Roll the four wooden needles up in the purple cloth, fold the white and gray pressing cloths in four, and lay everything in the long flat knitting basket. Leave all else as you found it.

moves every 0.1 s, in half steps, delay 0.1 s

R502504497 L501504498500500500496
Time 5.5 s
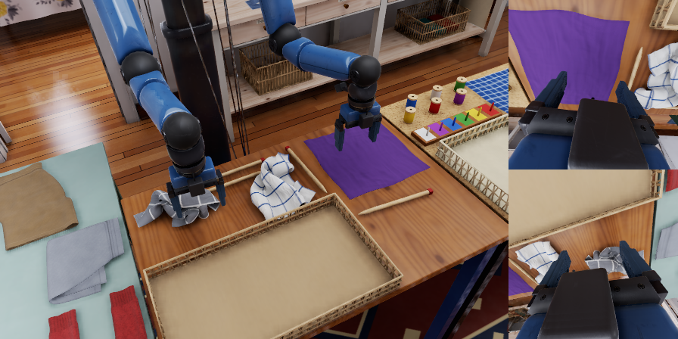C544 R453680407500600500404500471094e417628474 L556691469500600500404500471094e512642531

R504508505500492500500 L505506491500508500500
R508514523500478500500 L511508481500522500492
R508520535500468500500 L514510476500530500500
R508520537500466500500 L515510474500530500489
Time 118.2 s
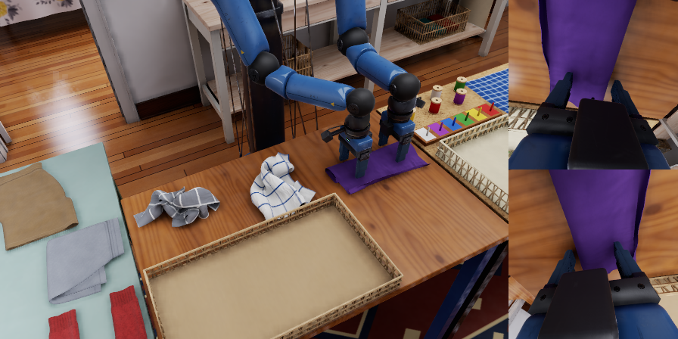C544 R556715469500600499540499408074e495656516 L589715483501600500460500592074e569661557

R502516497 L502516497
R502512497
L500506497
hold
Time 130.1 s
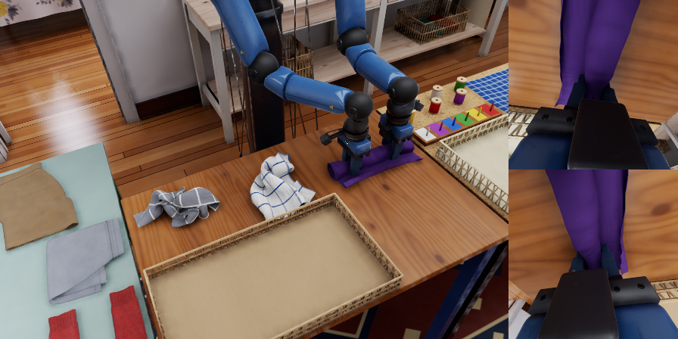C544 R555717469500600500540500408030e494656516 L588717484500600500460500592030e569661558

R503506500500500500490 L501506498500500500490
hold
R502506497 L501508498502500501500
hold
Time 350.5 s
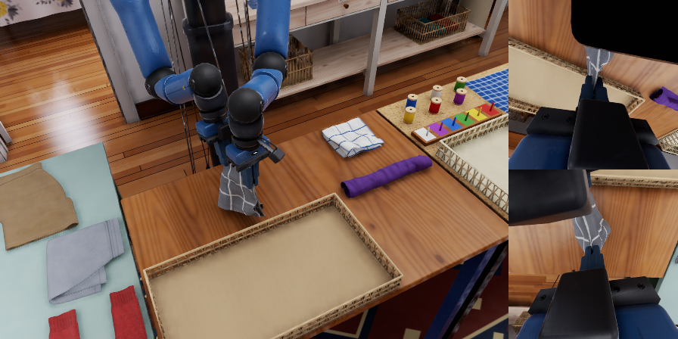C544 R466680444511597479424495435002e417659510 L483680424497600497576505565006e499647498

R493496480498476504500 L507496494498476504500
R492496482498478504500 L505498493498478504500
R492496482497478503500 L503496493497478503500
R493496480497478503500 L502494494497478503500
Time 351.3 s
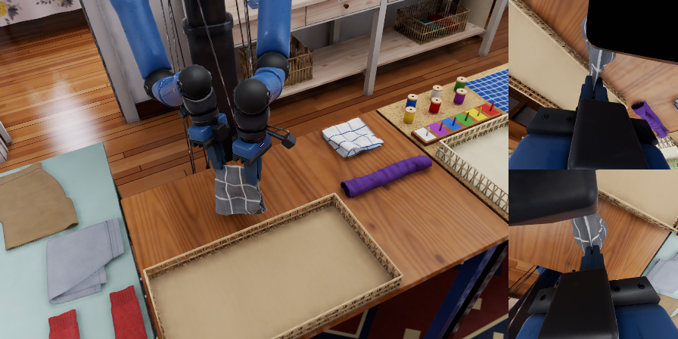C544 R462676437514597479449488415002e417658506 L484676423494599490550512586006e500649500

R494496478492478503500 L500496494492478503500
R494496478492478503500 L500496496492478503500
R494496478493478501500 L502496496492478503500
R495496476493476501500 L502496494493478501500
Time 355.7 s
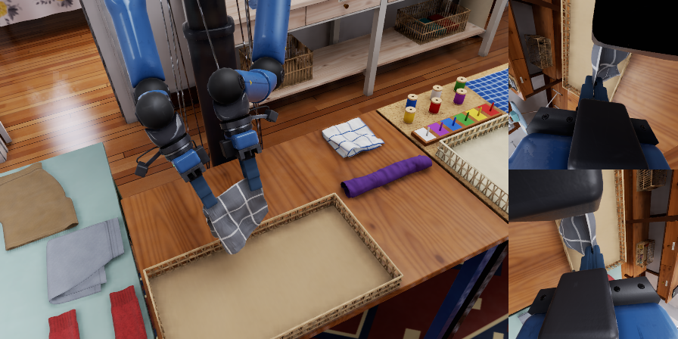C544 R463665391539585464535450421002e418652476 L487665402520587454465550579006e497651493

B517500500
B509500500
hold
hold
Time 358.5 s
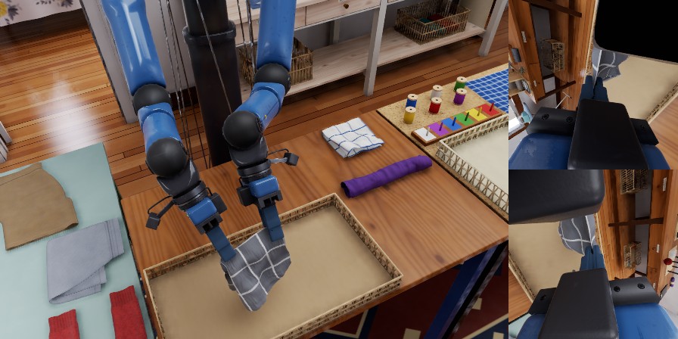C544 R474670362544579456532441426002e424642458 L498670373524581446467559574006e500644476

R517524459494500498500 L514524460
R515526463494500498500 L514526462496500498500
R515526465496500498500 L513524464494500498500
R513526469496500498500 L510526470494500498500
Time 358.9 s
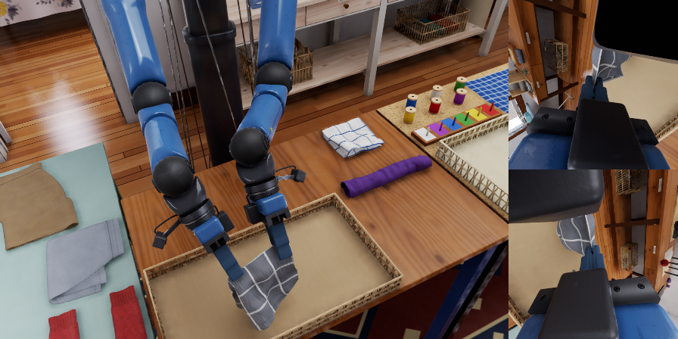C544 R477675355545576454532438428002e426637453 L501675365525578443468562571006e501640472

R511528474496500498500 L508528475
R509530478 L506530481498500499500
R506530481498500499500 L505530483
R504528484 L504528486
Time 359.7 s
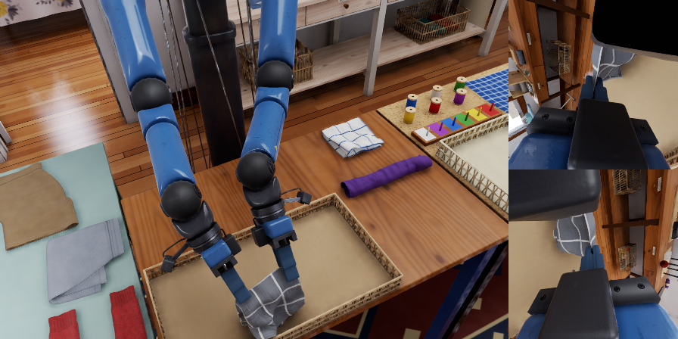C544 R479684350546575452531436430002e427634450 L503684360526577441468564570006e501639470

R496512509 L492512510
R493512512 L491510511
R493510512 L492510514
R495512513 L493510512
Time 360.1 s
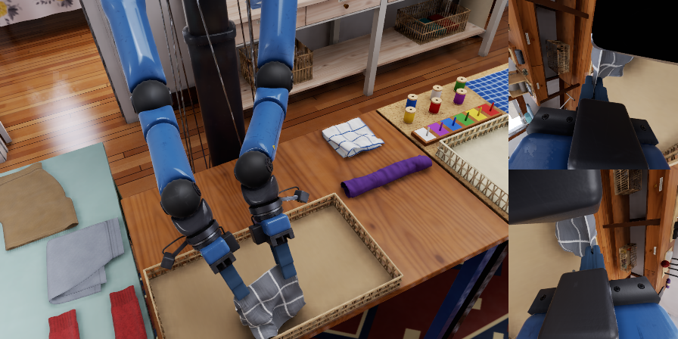C544 R478686353546575452531436430002e425638454 L502686363526577441468564570006e501642474

R495512511 L493512512
R495510513 L492510514
R492510514 L491510516
R492512514 L491512516
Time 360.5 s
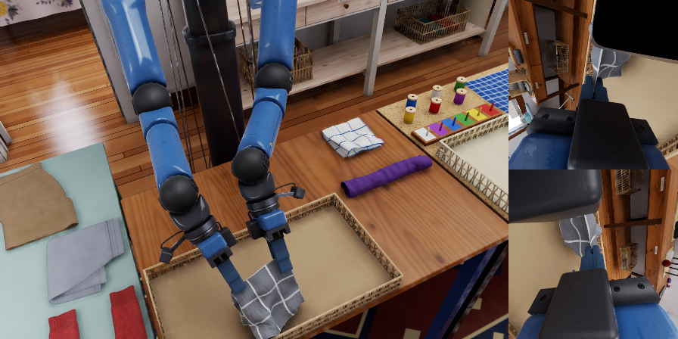C544 R476687357546575452531436430002e424642458 L500687367526577441468564570006e501645478

R492514514 L490512513
R494512515 L491514516
R493514517502500501500 L491514516
R493516517 L491516516502500501500
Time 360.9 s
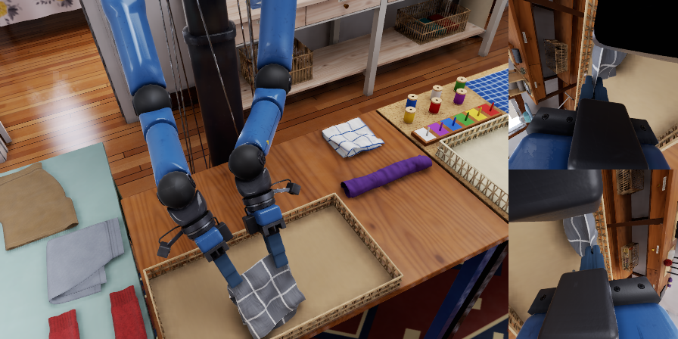C544 R474688362546575452531436430002e422646463 L498688372526577441468564570006e500647482

R493518517 L491516516
R492518514502500501500 L491518516502500501500
R492518514 L491518516
R497512507
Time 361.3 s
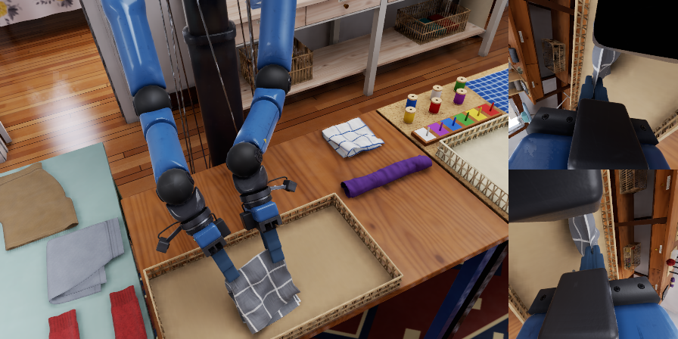C544 R472691366545576453531437429002e421649467 L496691376525578442468563571006e500650485

L498508499
hold
hold
hold
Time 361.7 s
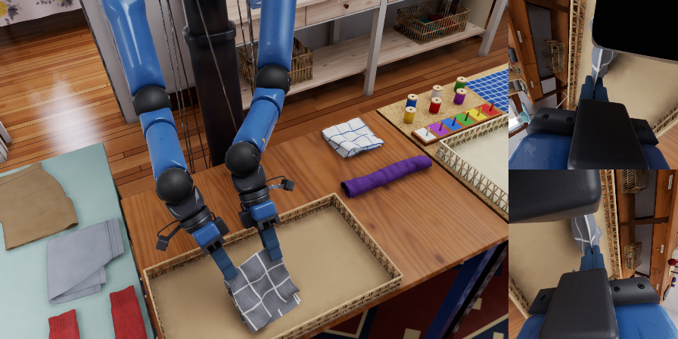C544 R472692367545576453531437429002e420649467 L496692377525578442468563571006e500650486

hold
hold
R498512504502498501500 L496510505502500501500
R494518510 L493516512
R492520514502500501500 L492520514502500501500
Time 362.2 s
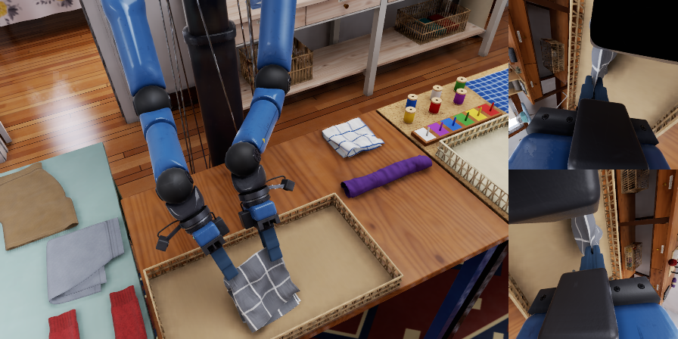C544 R471693369545576454532438429002e420650469 L495693379525578443468562571006e500651487

R493520517 L492520514502500501500
R493522517502500501500 L491520516504500502500
R495522513502500501500 L492522514
R493522512504500502500 L493520512502502501500
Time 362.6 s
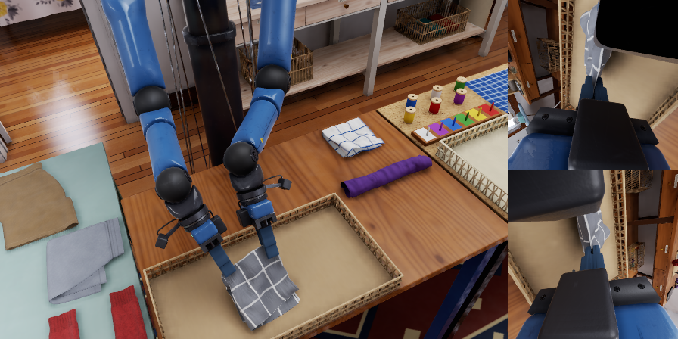C544 R470696372545577454532439428002e419652472 L493696383525579444467561572006e500652490

R493522512 L492520514
R494522515504500502500 L492522514504500502500
R494522515504500502500 L492522514
R495522513504500502500 L492522514504500502500
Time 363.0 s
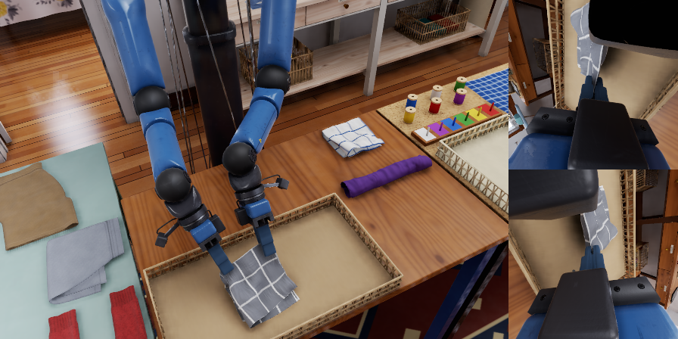C544 R468700376544579456533441426002e418654475 L492700386524581446467559574006e500653493

R493524512504500502500 L492524514506500502500
R493524512506500502500 L493524512506500502500
R495524513506500502500 L493524512506500502500
R495522513504500502500 L492522514
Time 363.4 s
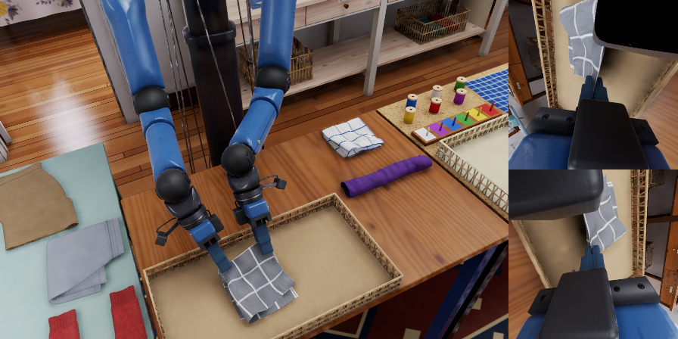C544 R466704380543581459533444424002e417655477 L490704390523583448466556575006e500654494

R495522513504500502500 L492522514504500502500
R493520512506500502500 L493520512506500502500
R492522514507500503500 L493520512506500502500
R495522513506500502500 L493520512506500502500
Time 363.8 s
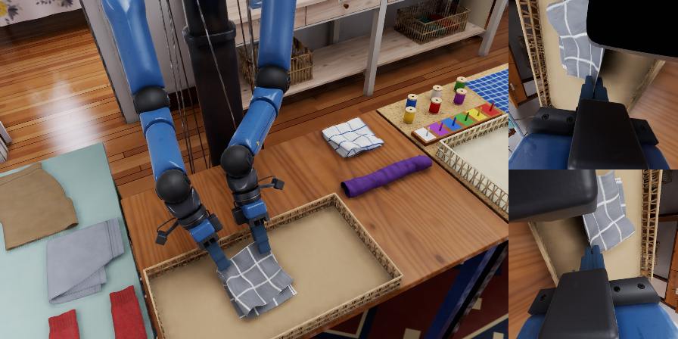C544 R465708384541583462534447422002e416655479 L488708394521585451465553577006e500655496

R495520511506500502500 L493520512507500503500
R495518511506500502500 L494520510507500503500
R494518510506500502500 L494518508506500502500
R496514505 L496512505
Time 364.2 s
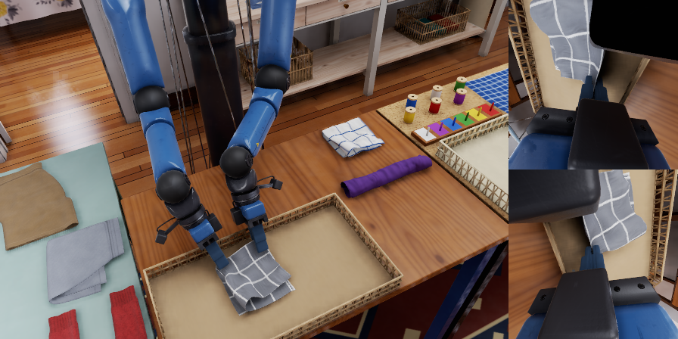C544 R463711387540585465535451420002e416656480 L487711397520587455464549580006e500655496

hold
R502506496502500501500
R502506496
R502506496500500500510 L501506498500500500496
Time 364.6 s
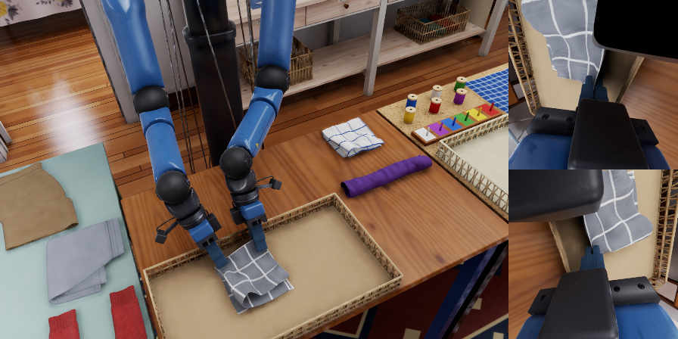C544 R463712388540585466535452420002e416656480 L486712398519588456464548580006e500655496

R501506498500500500506 L501504498
R501504498502500501510 L499504497500500500505
hold
L499504497
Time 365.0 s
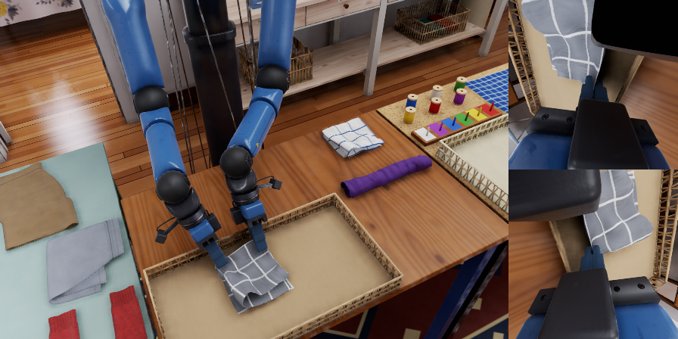C544 R463712388540585466535452420012e416656480 L486712398519587456464548580006e500655497

hold
hold
hold
R499504497500500500505 L500504496500500500505
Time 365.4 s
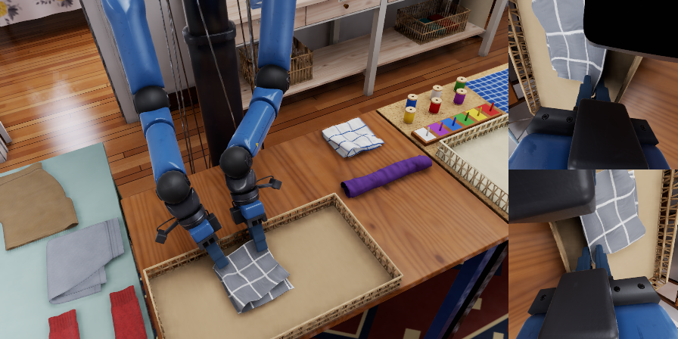C544 R463712388539586466535452420012e416656480 L486712398519587456464548580011e500655497

hold
R501504498500500500505 L499504497500500500505
L499502497
R501502498 L501502498502500501500
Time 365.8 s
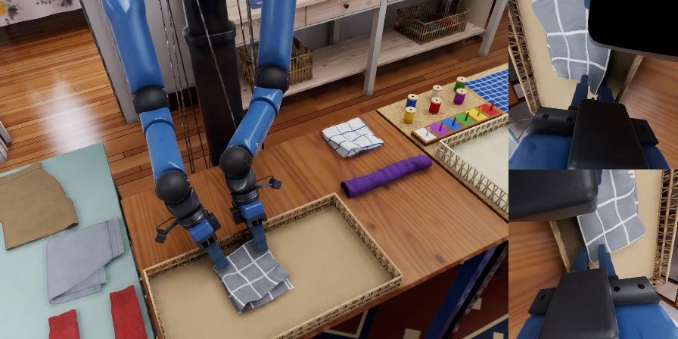C544 R463711388539585466535452420022e416656481 L486712398519587455464549580021e500655497

R500498500504500502500 L500496500504500502500
R498492499507500503500 L497490501507500503500
R498486499507500503500 L498488499507500503500
R500486500507500503500 L498488499507500503503
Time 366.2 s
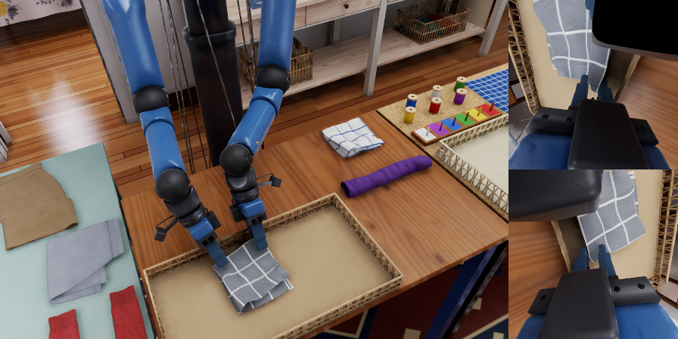C544 R462709389538587469536455418022e416656480 L486709399518589459463545581021e500655496

R500486500507500503500 L497486501507500503500
R500482500507500503500 L497482501507500503500
R499480502507500503500 L497480501507500503500
R499478502507500503504 L498478499507500503500
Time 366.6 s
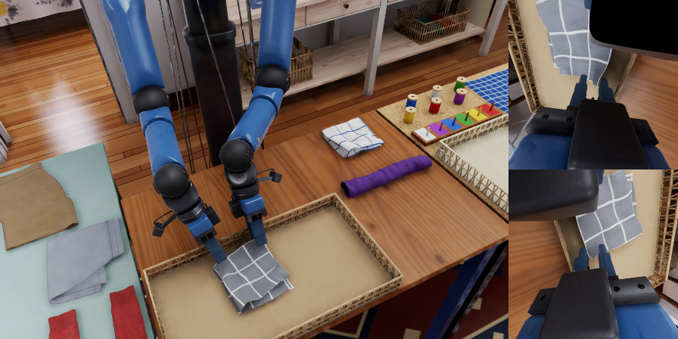C544 R462705389536589474537460416022e417655478 L486705400516592463463540584024e500654494

R499474502506498502500 L497474501506500502500
R500468500504498502506 L497468501504500502503
R499462502504500502500 L498462504504500502500
R498456504504500502506 L498456504
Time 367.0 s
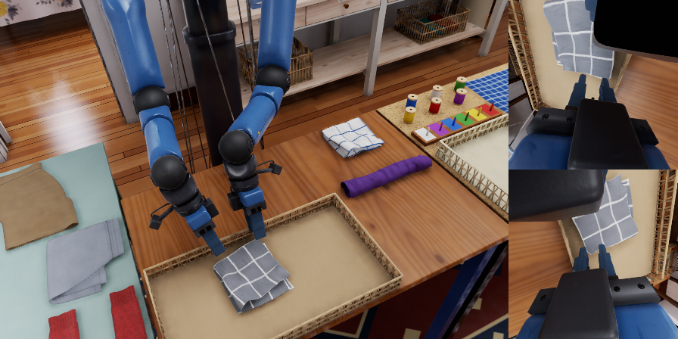C544 R462697391535591477538464415028e417654476 L485697401514593467462536585027e500654493

R498452506 L497452503504500502500
R497454503502500501500 L496452505
R497472501 L497470501
R501494498502500501500 L499494497503500499503
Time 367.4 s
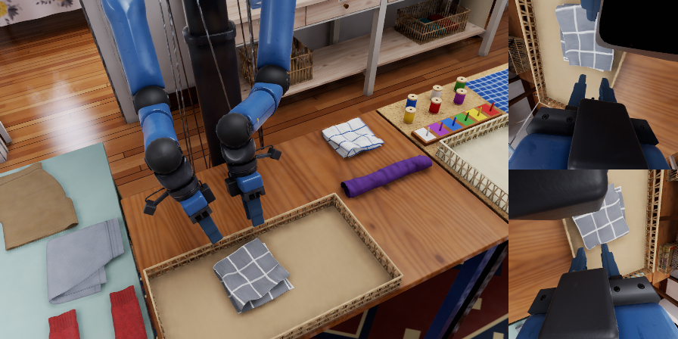C544 R461686392534591478538465414030e417654475 L485686403513594468462534586027e500653492

hold
L500506496500500500500
hold
hold
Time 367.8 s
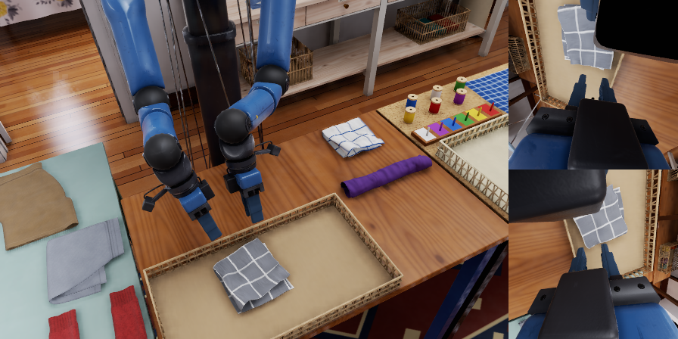C544 R461686392534592479538466414030e417654475 L485686402514594469462534586030e499653491

hold
hold
B499502501
B497507504
B493515509
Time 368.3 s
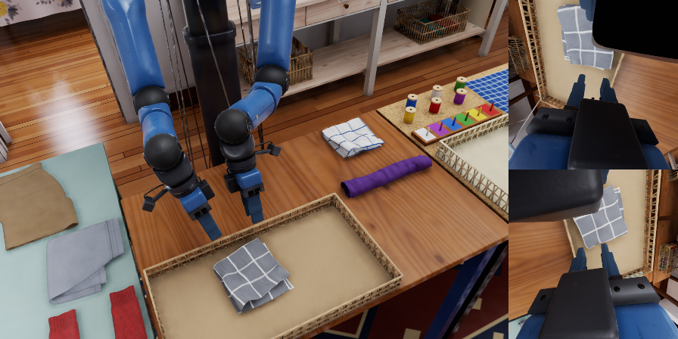C544 R462686392534592479538466414030e419654476 L485686403514594469461534586030e501653492

B489524514
B485531518
B483537522
B480541525
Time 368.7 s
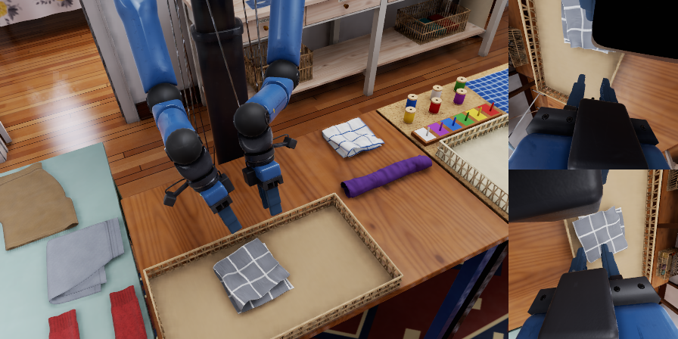C544 R482686402535592481543466416030e434654482 L505686413516594470457534583030e515653503

B479544526
B478545527
B478545527
B478544527
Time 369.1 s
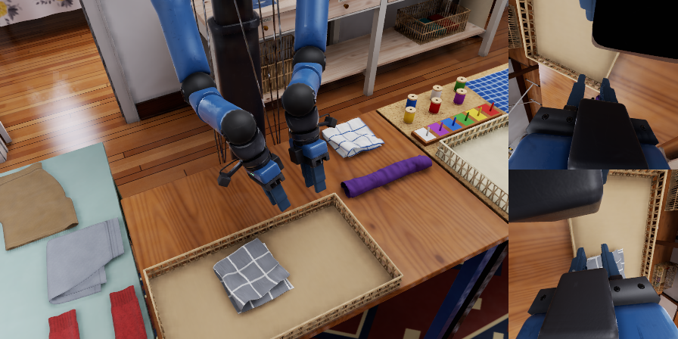C544 R508686416536592483549466420030e457654494 L530686429518594471451534580030e536653522

B480542526
B482538524
B484534520
B487528516
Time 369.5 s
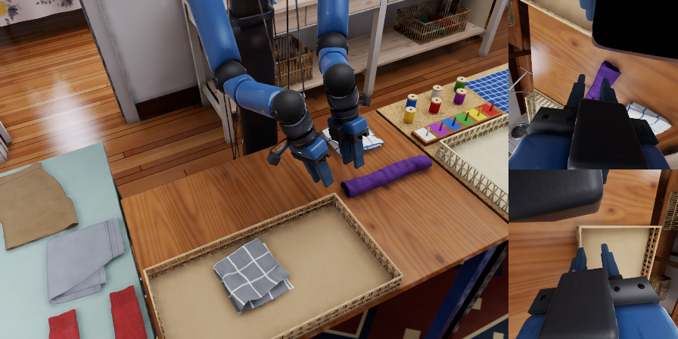C544 R537686434537592486556466424030e476654505 L558686449520594472444534576030e553653539

B491520512
B494512508
hold
hold
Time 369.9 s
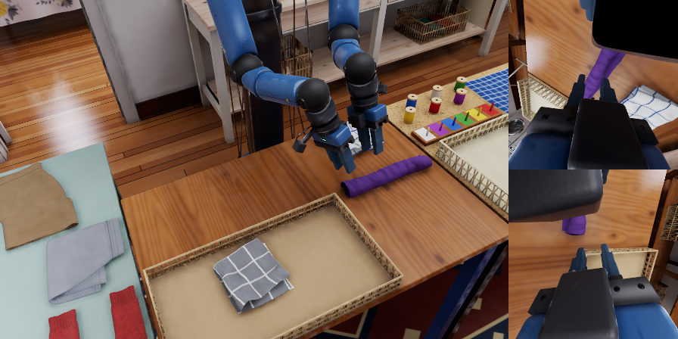C544 R545686440538592487558466426030e483654510 L566686456520594473442534574030e558653545

hold
hold
hold
hold
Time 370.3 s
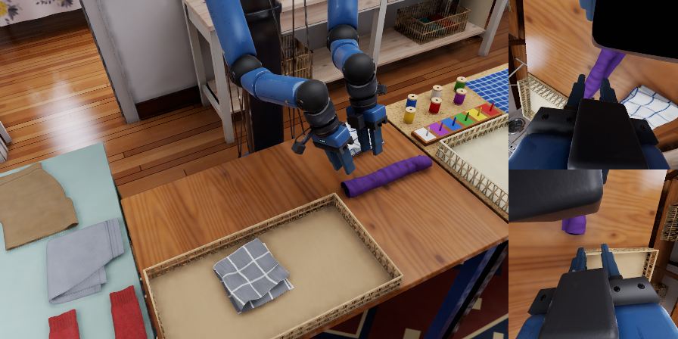C544 R544686439538592488558466426030e482654510 L565686455521594473442534574030e558653545

hold
hold
hold
R507506535500504503500 L510504530502504501500
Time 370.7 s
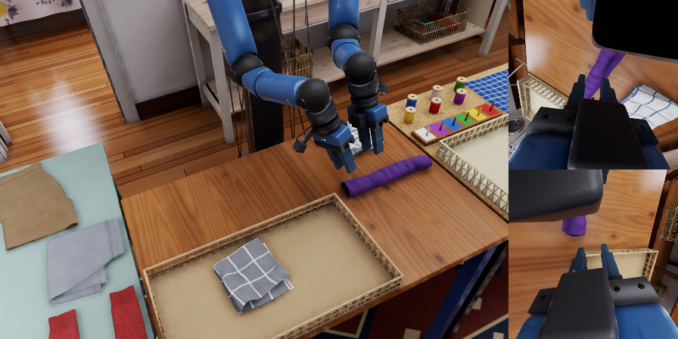C544 R544686440538592487558466426030e483654510 L565686455521594473442534574030e558653545

R515506573504508505500 L520506564505506504500
R519506589504510505500 L522506578505508504500
R519506586502510507503 L521506575506508502503
R513510579502508507500 L518510570506508502500
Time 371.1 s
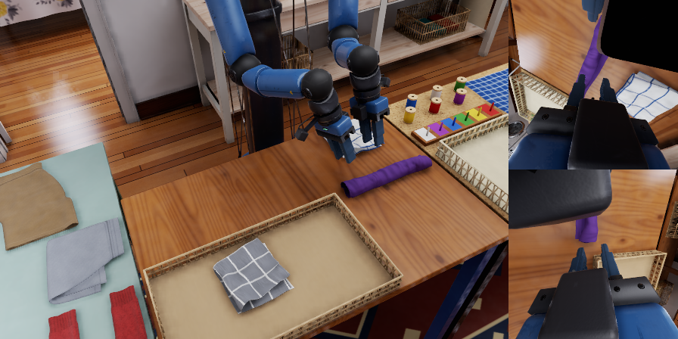C544 R547686455534593487554469422030e481658521 L568686469517595475445531578030e560658558

R511512573504508505504 L516512566506508502500
R509512572505508506500 L513512564506508502500
R508512570505508506503 L512512561505508504504
R506514569504510505500 L509514562505508504500
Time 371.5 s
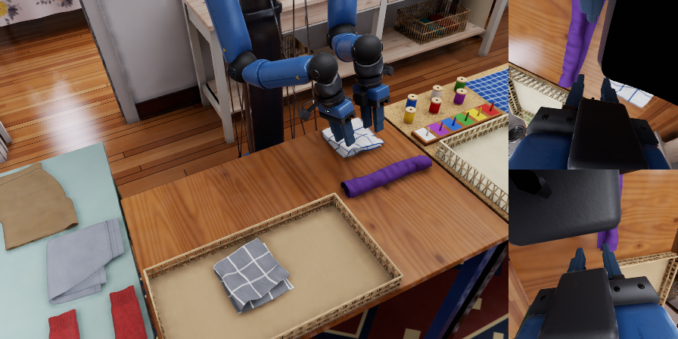C544 R549688472529595487550473418035e478660529 L572688484514596477450527582035e561662571

R506516566504510505500 L508514560506508502500
R502516561504508508500 L505516558506508502500
R499516559504508508500 L500518554506508502500
R496518556504508505500 L498518553506508502500
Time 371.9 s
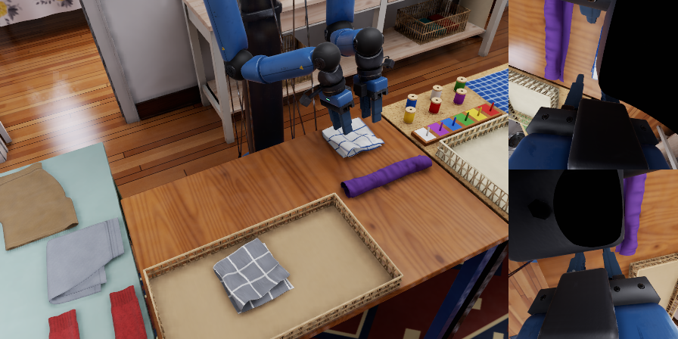C544 R550690487523597487545478414035e475661535 L573690498511597480455523586035e561663583

R494518555504510505503 L495518551505508504503
R491520553504510505500 L493520550505508504500
R489522552504508505504 L489522549506508502500
R487530548504504505500 L488528546506504502500
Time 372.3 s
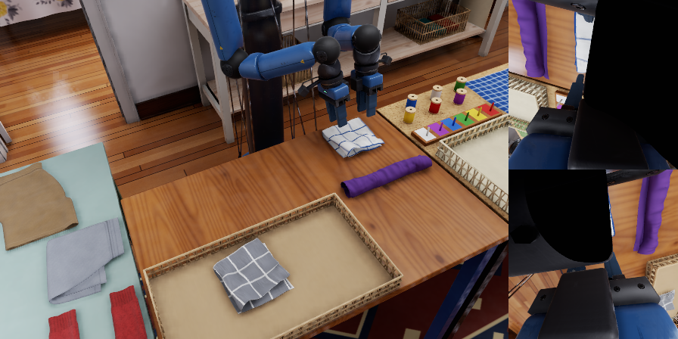C544 R548694500518598488540481410035e470662539 L571694510508598483460519590038e559663594

R487536545505500504505 L488536543506500502500
R486546542506500502500 L486548542
R488550536506500502500 L487550538503500502500
R493534522 L492534521
